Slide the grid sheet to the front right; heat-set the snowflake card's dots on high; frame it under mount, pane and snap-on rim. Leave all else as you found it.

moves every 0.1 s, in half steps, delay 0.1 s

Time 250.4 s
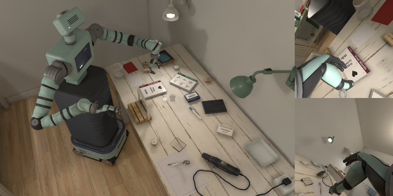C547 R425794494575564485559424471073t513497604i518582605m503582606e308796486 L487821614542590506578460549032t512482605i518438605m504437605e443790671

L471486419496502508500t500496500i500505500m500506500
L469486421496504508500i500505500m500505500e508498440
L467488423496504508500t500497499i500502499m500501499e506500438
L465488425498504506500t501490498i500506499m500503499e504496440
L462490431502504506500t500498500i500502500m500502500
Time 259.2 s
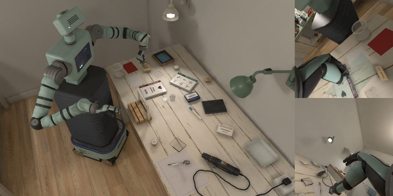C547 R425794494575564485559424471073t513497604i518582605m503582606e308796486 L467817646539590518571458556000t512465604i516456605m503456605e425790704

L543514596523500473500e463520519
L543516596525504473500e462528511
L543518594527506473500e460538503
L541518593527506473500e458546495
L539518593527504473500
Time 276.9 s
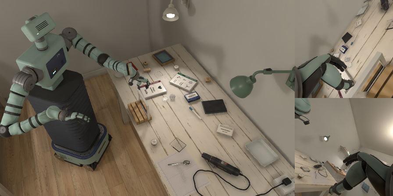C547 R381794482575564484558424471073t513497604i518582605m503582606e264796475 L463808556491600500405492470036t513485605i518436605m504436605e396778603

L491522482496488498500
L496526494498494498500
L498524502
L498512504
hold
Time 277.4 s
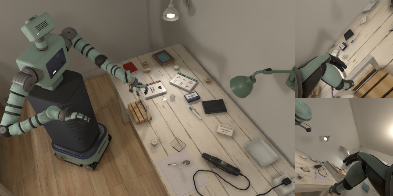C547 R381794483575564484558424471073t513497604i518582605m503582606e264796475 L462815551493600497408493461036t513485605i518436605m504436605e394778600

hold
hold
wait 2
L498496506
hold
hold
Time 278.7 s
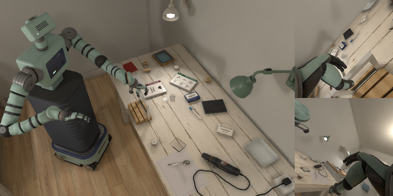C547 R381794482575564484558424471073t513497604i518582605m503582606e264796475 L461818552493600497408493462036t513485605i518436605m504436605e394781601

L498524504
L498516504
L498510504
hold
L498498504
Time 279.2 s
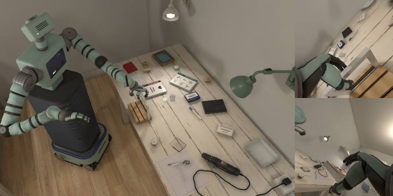C547 R381794482575564484558424471073t513497604i518582605m503582606e264796475 L461824552493600497408492462036t513485605i518436605m504436605e393782602

Lt500497500i500503500m500503500
Lt500494500i500505500m500505500
Lm500505500
Lt500495500i500505500m500505500
Lt500495500i500505500m500505500
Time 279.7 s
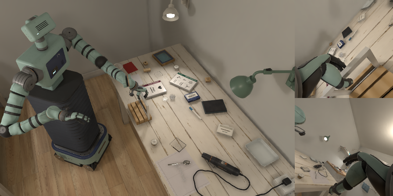C547 R381794482575564484558424471073t513497604i518582605m503582606e264796475 L461824552493600497408492462025t513479605i518441605m504441605e393782602

Lt500496500i500505500m500505500
Lt500496500i500505500m500505500
Lt500496500i500505500m500505500
Lt500495500i500505500m500505500
Lt500495500i500505500m500505500
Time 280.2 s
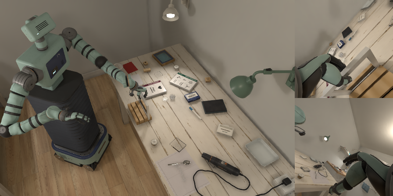C547 R381794482575564484558424471073t513497604i518582605m503582606e264796475 L461824552493600497408492462011t513473605i518449605m504449605e393782602

Lt500495500i500505500m500505500
Lt500495500i500505500m500505500
Lt500500499i500501500m500506500
Lt500495498i499504498m500501499
Lt501487496i499508497m500502498
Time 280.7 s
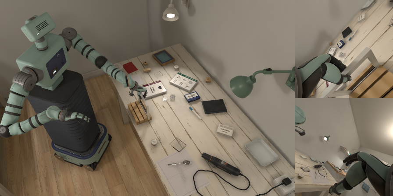C547 R381794482575564484558424471073t513497604i518582605m503582606e264796475 L461824552493600497408492462005t513472605i518453606m504455606e393782602

Lt502481493i499511496m500503497
Lt502481493i499511496m500505498
Lm500505497
hold
L498490504
L498482504
L498474502
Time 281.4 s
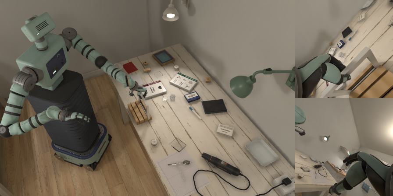C547 R381794482575564484558424471073t513497604i518582605m503582606e264796475 L461823552493600497408492462002t512469604i517454605m503455605e393782602

L498468504
L498462504
L498460504
L498466502
L498476502
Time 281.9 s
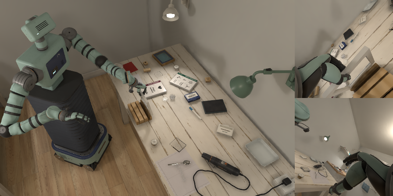C547 R381794482575564484558424471073t513497604i518582605m503582606e264796475 L461814552493600496408492462001t513469604i517454605m503455604e394780601

hold
L498494504
hold
hold
B500501499
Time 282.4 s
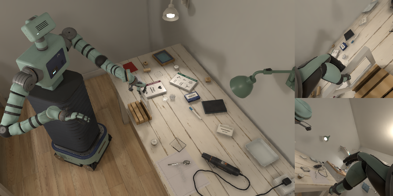C547 R381794482575564484558424471073t513497604i518582605m503582606e264796475 L461812552493600497408492462001t513469604i517454605m503455604e394779601

B505506493
B513516483
B522527471
B530535461
B535541455
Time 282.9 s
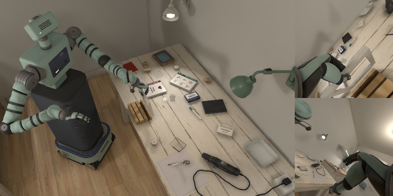C547 R383794483574564478555424466073t513497604i518582605m503582606e268797485 L469812546493600497405493470001t513469604i517454605m503455604e407779600

Lt501482493m500504499 B537543453
B536542454
B532538459
B525530468
B517520478
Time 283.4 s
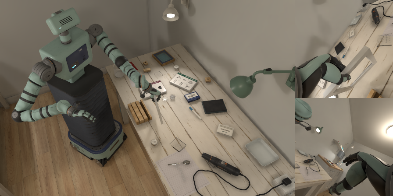C547 R391794483569564466550424458073t513497604i518582605m503582606e275796505 L486813532492600498401492485001t512468604i517454605m503454605e431779595

B507509490
hold
hold
hold
hold
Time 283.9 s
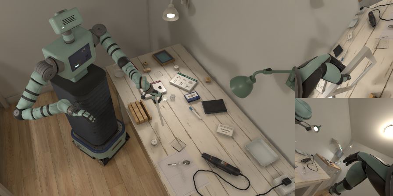C547 R390794483569564465548424457073t513497604i518582605m503582606e276796507 L486812529493600499401493487001t512468604i517454605m503454605e434779594

hold
hold
hold
hold
hold
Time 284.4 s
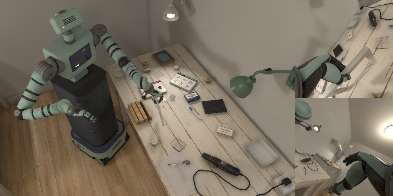C547 R391794483569564465549424457073t513497604i518582605m503582606e276796507 L487812530492600499401492487001t512468604i517454605m503454605e434779594

L503496516502508500500
L509496528502516502500
L513496540504522504500
L512494548506528504500
L514494551506530504500t500483493
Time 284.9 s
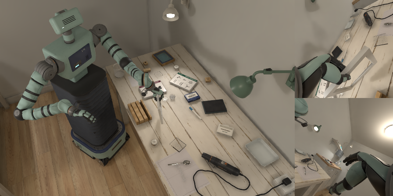C547 R391794483569564465549424457073t513497604i518582605m503582606e276796506 L489812537491600503401490503001t512468604i517454605m503454605e437787601

L514494551508530504500
L514494551508530506500
L514496551506530506500e526512545
L514496549506530504500e528510545
L514494551506530504500
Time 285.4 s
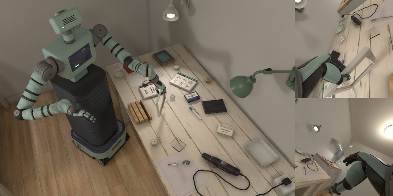C547 R391794483569564465549424457073t513497604i518582605m503582606e276796507 L493811551489599512406485532001t512468604i517454605m503454605e443793613

L514494551508530506500
L514494551508530506500
L514496551506530504500
L514494549506530504500m501506497
L514494551506530506500e521494541
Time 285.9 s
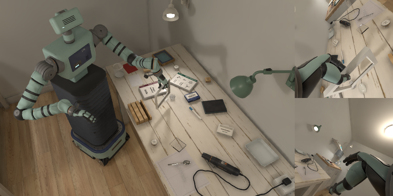C547 R391794483569564465549424457073t513497604i518582605m503582606e276796506 L497811564490597522420479556001t512468604i517454605m503454605e447795623

L514494551506530506500e523492543
L514494553508532506500
L514494557508534506500
L514494559508534504500
L514496559508536504500
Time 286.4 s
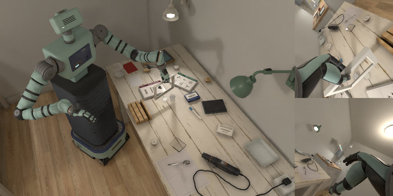C547 R391794483569564465549424457073t513497604i518582605m503582606e276796506 L501810579494595531443471577001t512468604i517454605m504454605e451794634

L512496560510536504500
L510496560510534504500
L510498560512532504500
L508498560512530504500
L506498558512530502500
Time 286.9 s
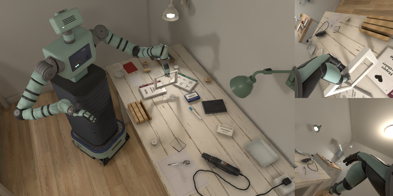C547 R391794483569564465549424457073t513497604i518582605m503582606e276796506 L505810596502591541472461588001t512468604i517454605m504454605e454793644

L506500558512530502500
L504500560512528502500
L502500558512528502500
L500502558512528500500e504490544
L500502558514526498500e504482554
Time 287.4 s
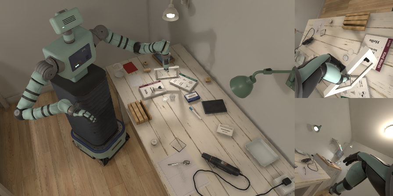C547 R391794483569564465549424457073t513497604i518582605m503582606e276796506 L507811612514586549497451587001t512468604i517454605m504454605e455792655

L498502558514524498500e502482554
L496504558514524500500e498490548
L494504556514524498500e496488548
L494504556514522496500e492488550
L492506558514522496500t502483493
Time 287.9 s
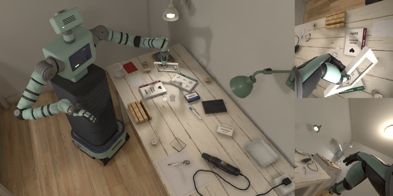C547 R391794483569564465549424457073t513497604i518582605m503582606e276796507 L507812628528578555515439578001t512468604i517454605m504454605e454788670

L490508556514522496500
L488508556514520496500
L488508556516518495500
L488508558516518495500
L486510556514516494500e473518535
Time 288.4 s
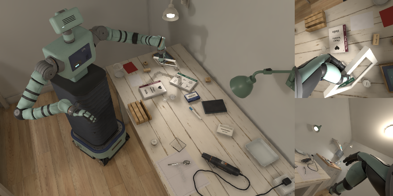C547 R391794483569564465549424457073t513497604i518582605m503582606e276796507 L504815644543569558527428565001t512468604i517454605m504454605e448790682

L484510555516516493500e467522535
L482512555516516491500
L478514561518516489500
L476516569520518487500
L476518571520520487500e438528544
